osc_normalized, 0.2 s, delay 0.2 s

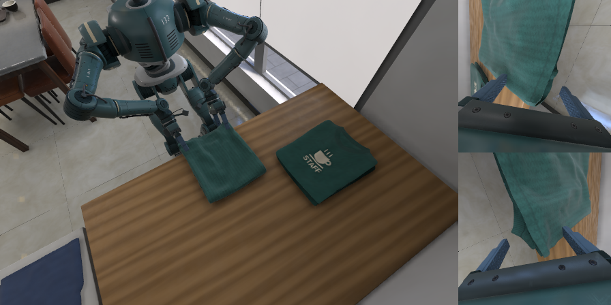R 447 -105 7, 72 6 -69, 69 1 72, 108. L 447 105 8, 72 -6 -69, -69 -2 -72, 108. Base. Camera 1039 -158 849, -46 22 -86, 51 86 -6

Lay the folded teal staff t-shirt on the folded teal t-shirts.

[0.034, 0.004, -0.002, 0.000, 0.000, 0.000, -0.97, 0.034, 0.000, -0.003, 0.000, 0.000, 0.000, -0.96, 0.000, 0.000, 0.000]
